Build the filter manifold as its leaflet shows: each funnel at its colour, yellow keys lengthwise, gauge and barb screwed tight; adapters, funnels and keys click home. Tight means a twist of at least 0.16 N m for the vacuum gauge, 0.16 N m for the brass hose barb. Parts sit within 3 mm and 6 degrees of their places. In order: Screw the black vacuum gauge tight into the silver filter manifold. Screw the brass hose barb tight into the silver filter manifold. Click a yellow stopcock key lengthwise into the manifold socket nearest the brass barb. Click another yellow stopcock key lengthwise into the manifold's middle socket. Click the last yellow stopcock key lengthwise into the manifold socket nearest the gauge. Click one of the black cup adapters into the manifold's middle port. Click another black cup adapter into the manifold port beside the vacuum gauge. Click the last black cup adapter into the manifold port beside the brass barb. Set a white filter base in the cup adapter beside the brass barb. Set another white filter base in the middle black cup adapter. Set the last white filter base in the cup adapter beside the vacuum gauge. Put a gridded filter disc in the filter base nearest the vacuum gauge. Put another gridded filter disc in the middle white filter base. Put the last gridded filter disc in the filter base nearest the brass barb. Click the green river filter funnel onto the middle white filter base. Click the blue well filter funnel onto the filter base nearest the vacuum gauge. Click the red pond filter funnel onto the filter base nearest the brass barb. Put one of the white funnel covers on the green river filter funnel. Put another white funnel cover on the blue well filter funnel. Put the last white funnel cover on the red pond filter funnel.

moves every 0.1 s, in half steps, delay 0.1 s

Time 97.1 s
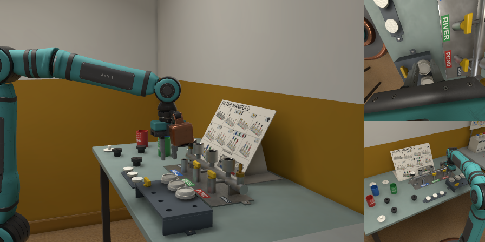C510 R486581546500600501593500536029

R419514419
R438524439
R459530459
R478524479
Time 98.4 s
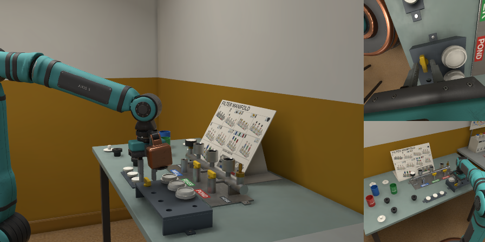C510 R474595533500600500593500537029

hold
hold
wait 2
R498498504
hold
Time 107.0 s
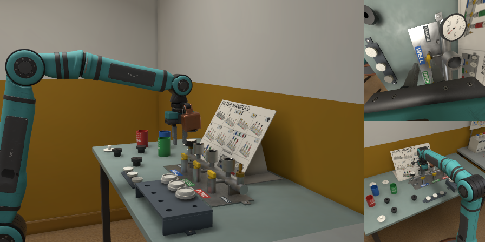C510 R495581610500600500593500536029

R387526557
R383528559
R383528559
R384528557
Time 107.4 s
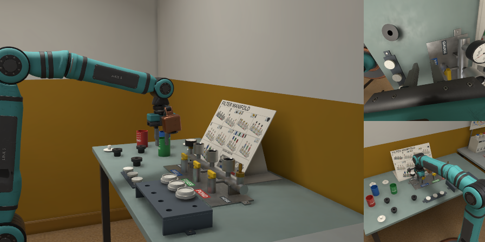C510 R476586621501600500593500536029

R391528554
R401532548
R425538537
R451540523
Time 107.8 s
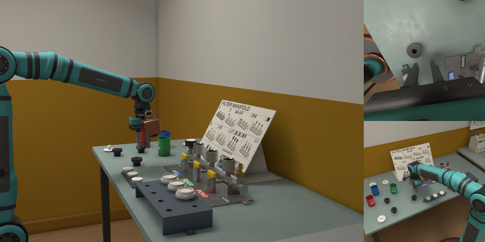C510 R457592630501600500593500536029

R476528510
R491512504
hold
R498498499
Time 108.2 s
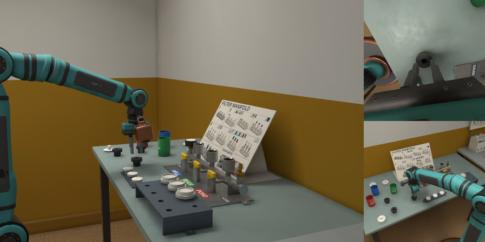C510 R453596632500600500593500536029

hold
R499498497500500500538
hold
hold
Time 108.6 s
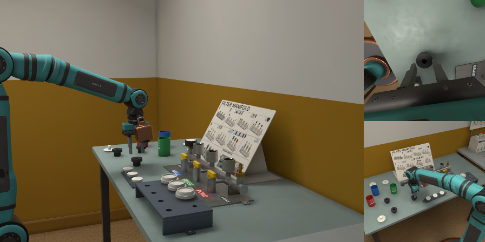C510 R453597632500600500593500536062

R498496499
hold
hold
R498502499
R498518499
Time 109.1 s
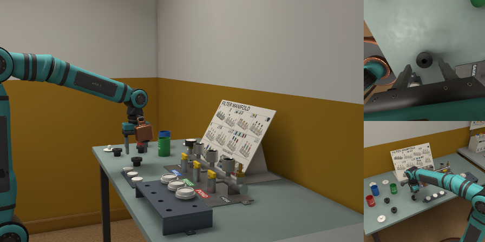C510 R453596632500600500593500536067

R498536499
R499544497
R499538497500500500500
R499522497
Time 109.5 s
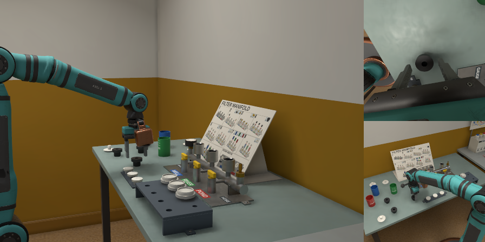C510 R453602632500600500593500536067

hold
hold
R498498499
hold
R498498499500500500471
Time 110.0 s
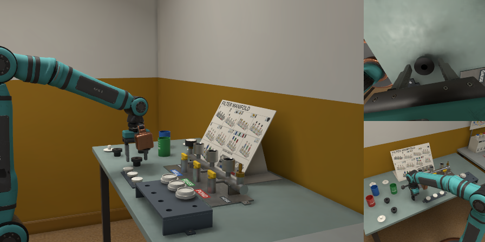C510 R453605632500600500593500536067

hold
hold
hold
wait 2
R505470496500500500490
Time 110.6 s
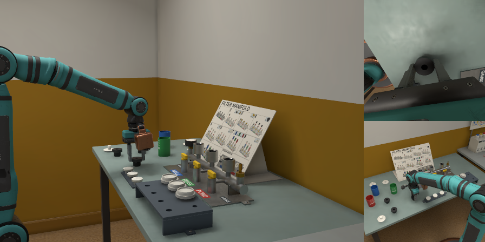C510 R453605632500600500593500536046

R513444489
R539428474
R564434453
R590444440
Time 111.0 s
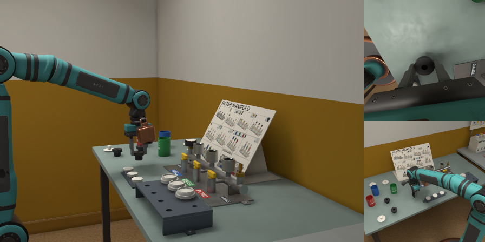C510 R459595629500600500593500536046

R604452431
R608456427
R609456425
R609456425
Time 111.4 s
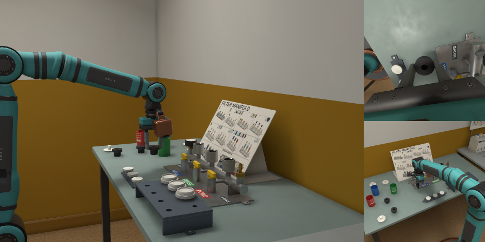C510 R477587617499600500593501536046

R609456425
R611456426
R610456428
R608456427
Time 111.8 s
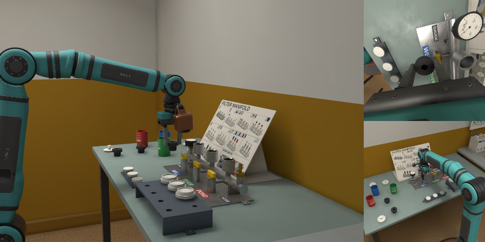C510 R497579604499600500593501536046

R608458427
R608458427
R607460429
R597468435
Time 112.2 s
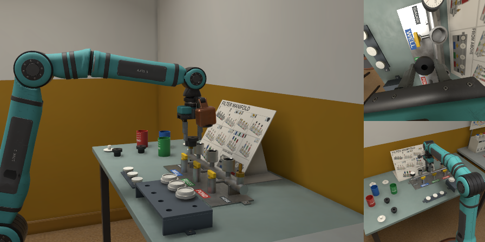C510 R516572591499600500593501536046

R584482443
R559506459
R537526475
R515526490
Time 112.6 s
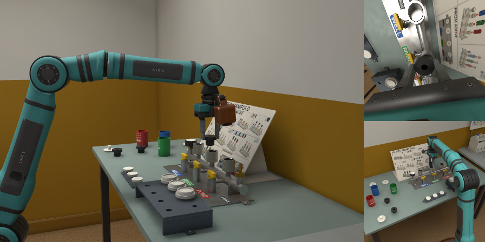C510 R529572583499600500593501536046

hold
R498500499
hold
hold
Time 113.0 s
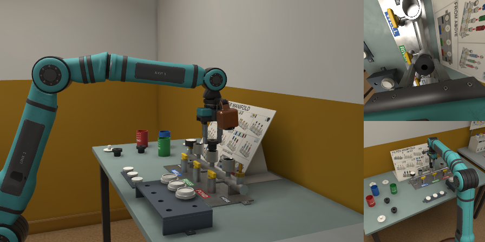C510 R529574582500600500593500536046

hold
R499500502
R499504502
R499508502
R497510501
R497510501
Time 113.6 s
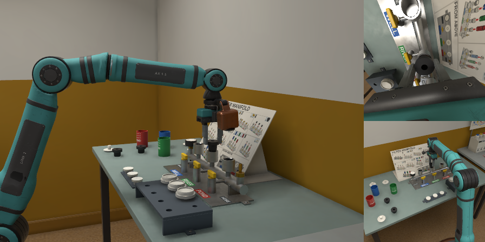C510 R530576583500600500593500536046

R497512501
R497512501
R498512499
R498512499
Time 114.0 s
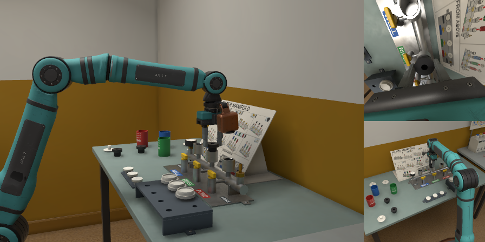C510 R529578583500600500593500536046

R498512499
R497512501
R497510501
R497510501
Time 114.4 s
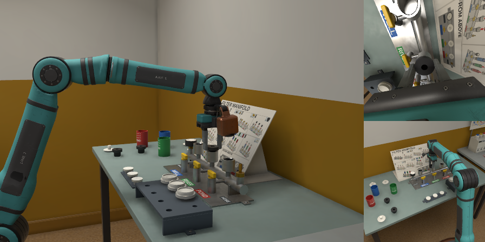C510 R529581583500600500593500536046

R498512499
R498514499
R498520499
R498524499
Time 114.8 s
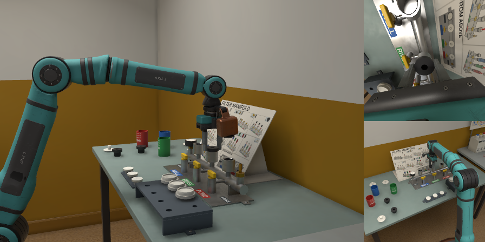C510 R529581583500600500593500536046

R498530499
R498534499
R498538499
R500498500
hold
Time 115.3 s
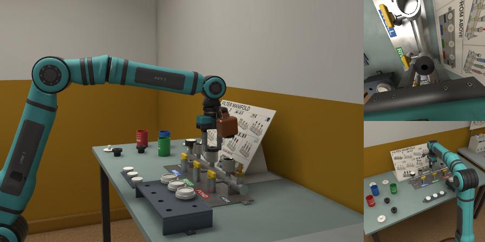C510 R529581583500600500593500536046

R498496499500500500500
hold
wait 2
R498496499500500500522
hold
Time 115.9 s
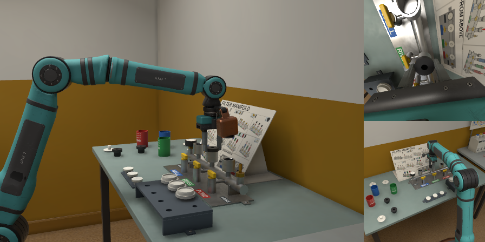C510 R529581583500600500593500536046

hold
hold
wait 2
R497470501
R495444504502500501500
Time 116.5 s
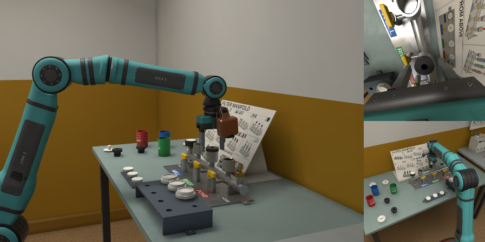C510 R530581583500600500593500536068

R486430517
R474442536
R452468563
R438490584
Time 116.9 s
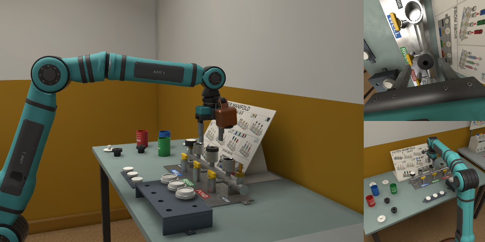C510 R527571586500600500593500536068

R426508598
R423516604
R420516604
R419516606
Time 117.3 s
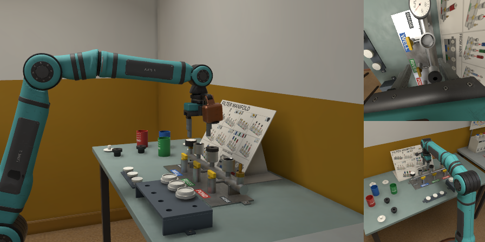C510 R513573606500600500593500536068

R419516606
R421516607
R422516605
R420516604
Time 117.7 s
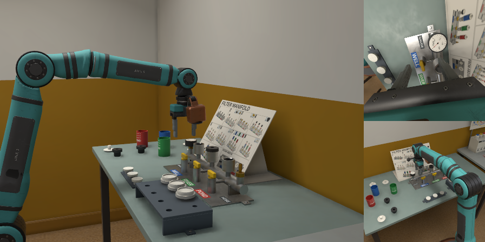C510 R501576622500600500593500536068

R420516604
R422516605
R422514605
R420516604
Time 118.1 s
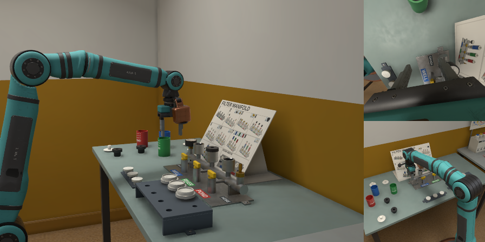C510 R487579641500600500593500536068

R420516604
R421516603
R423514604
R423516604
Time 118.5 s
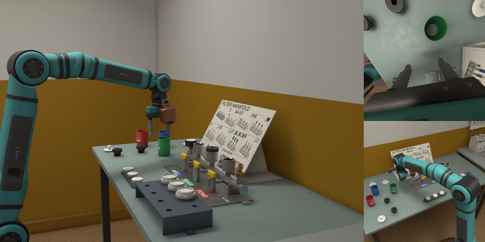C510 R473582659500600500593500536068

R423520604
R422528601
R428538593
R437546582
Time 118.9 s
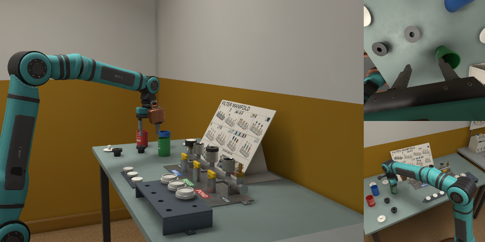C510 R460587678500600500593500536068

R454548559
R469544540
R485528519
R492512507
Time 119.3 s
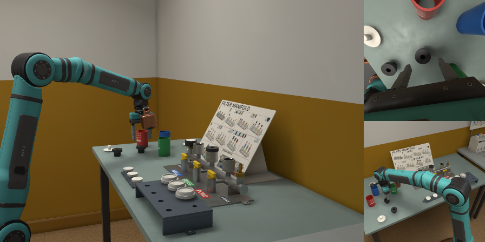C510 R452595688500600500593500536068

hold
hold
hold
hold
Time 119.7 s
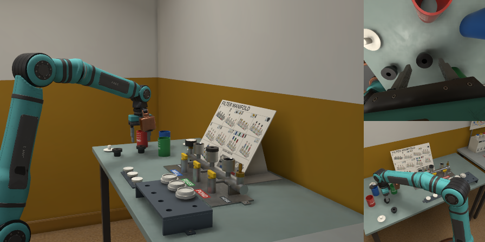C510 R451596689500600500593500536068

hold
R499496497
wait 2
R500516496
R500536496
R500546496
R499538497
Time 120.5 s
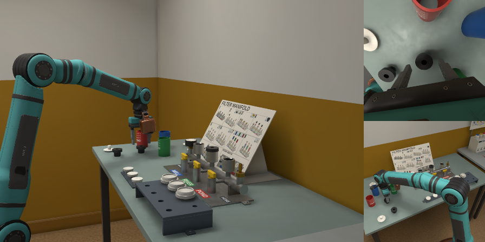C510 R452602689500600500593500536068

R499520497
hold
hold
R498498499
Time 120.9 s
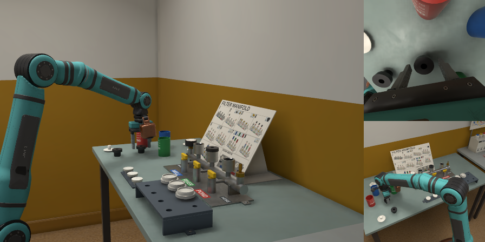C510 R452605689500600500593500536068

hold
hold
hold
R499496497500500500470
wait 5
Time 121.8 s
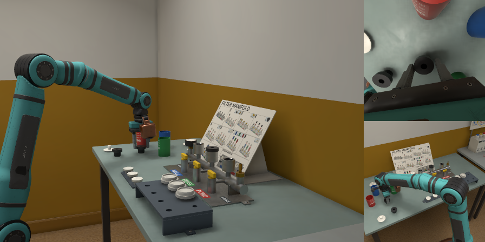C510 R452604688500600500593500536046

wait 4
R501468494
R509436487
R528412465
R548408442
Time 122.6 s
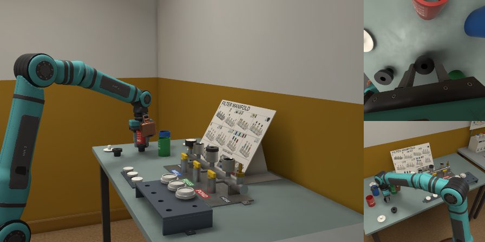C510 R453598687500600500593500536046

R563414423
R573420412
R577432405
R581442403
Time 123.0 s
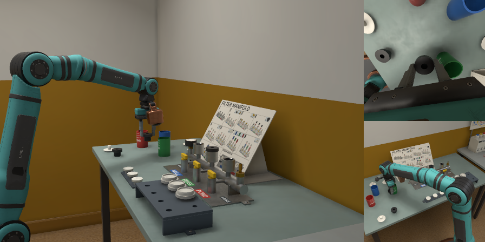C510 R464584675499600501593500536046

R583456399
R586466397
R588474393
R588476393
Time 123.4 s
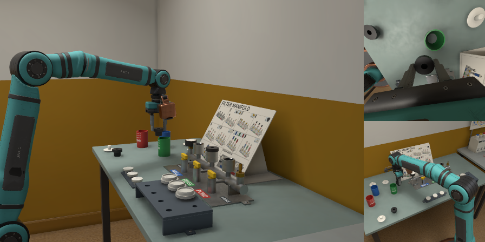C510 R479576657499600501593500536046

R588476393
R587476395
R587476395
R589476396
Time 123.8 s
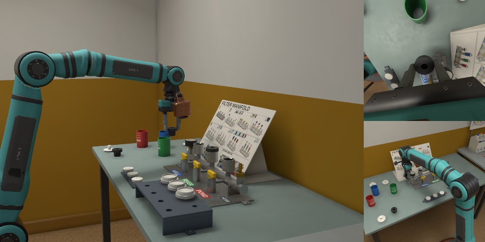C510 R495573639499600501593501536046

R587476395
R586478397
R579486406
R567498420
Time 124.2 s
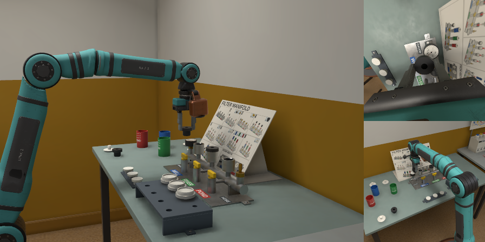C510 R510569621499600501593500536046

R546520445
R525534468
R509530484
hold
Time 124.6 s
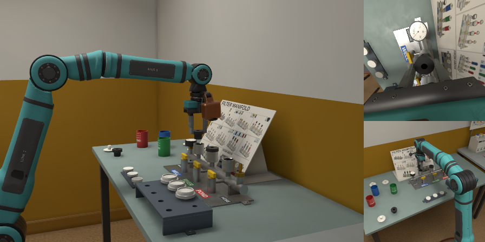C510 R518573612499600500593500536046

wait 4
R497498501
hold
R497498501
hold
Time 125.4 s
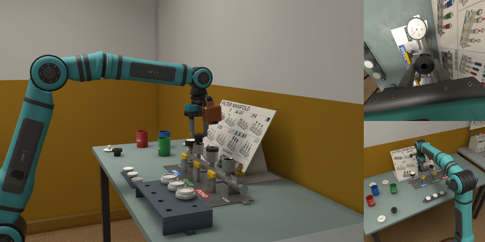C510 R518574611500600500593500536046

hold
R497498501
R499502502
R499504502
R498508499
R498510499
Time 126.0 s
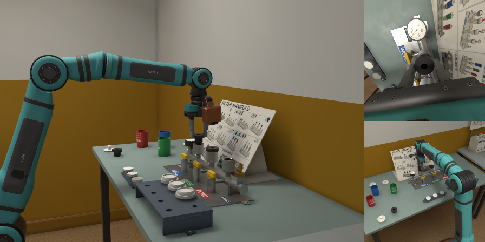C510 R518575612500600500593500536046

R498512499
R498512499
R498512499
R498512499
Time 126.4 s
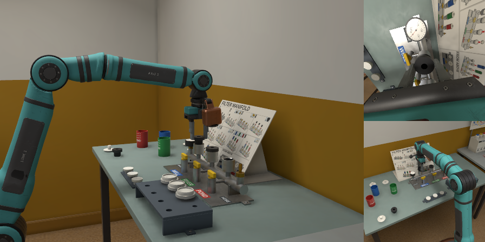C510 R518577612500600500593500536046

R498512499
R498512499
R498512499
R498510499
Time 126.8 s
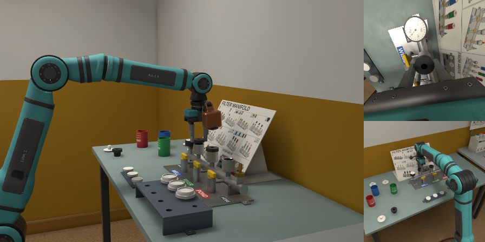C510 R518580612500600500593500536046

R498510499
R498512499
R498516499
R498522499
R498526499
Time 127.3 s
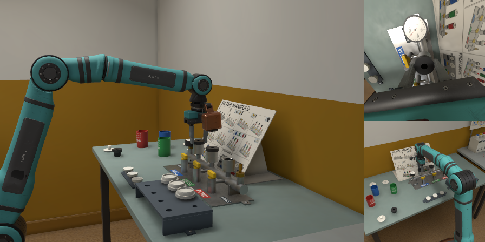C510 R518581612500600500593500536046

R498530499
R498536499
R498538499
R500498500500500500500
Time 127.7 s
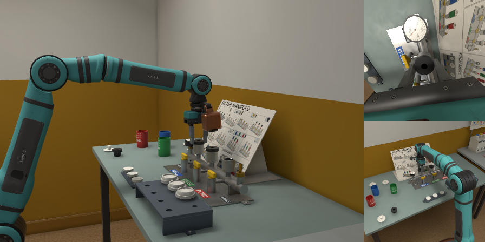C510 R518581612501600501593499536047

hold
hold
R497494501500500500490
hold
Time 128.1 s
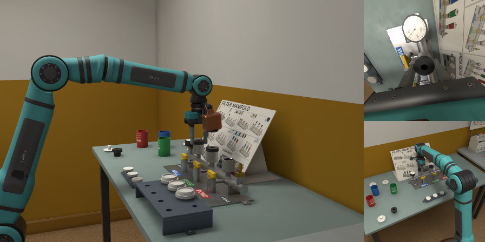C510 R518582612500600500593500536046

hold
R498492499
R498488499
hold
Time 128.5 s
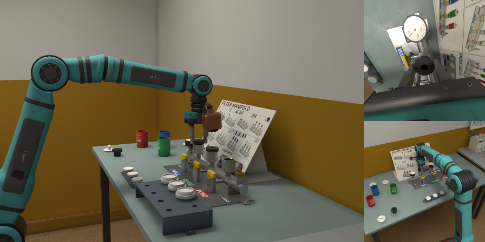C510 R518581612500600500593500536046

hold
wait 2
R498500499
R498504499
R498508499
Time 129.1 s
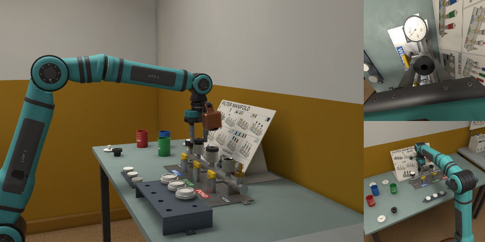C510 R518581612500600500593500536046

R498510499
R498510499
R498510499
R498516499
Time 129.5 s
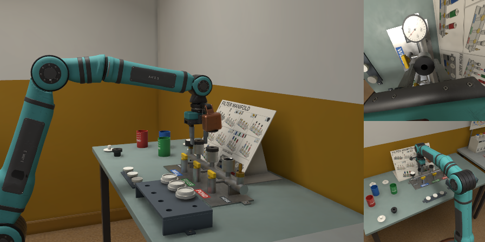C510 R518582612500600500593500536046

R498520499
R498526499
R498530499
R498534499
hold
R500498500500500500500
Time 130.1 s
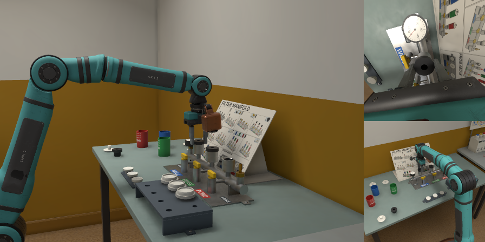C510 R518582612501600501593499536046

R498498499499500502500
hold
hold
hold
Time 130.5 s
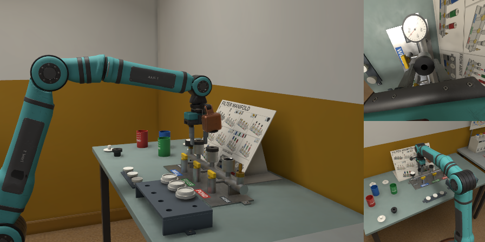C510 R518582612500600501593499536046

hold
R498496499500500500500
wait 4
R498496499500500500522
hold
hold
R498498499
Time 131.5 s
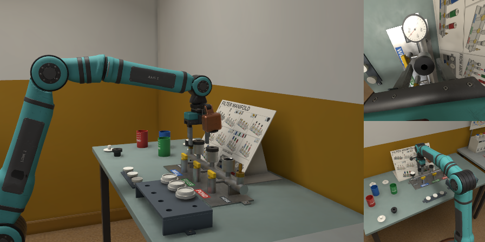C510 R518582612500600500593500536068

hold
hold
R497468501499502502500
R494442503
R480430512497500501500
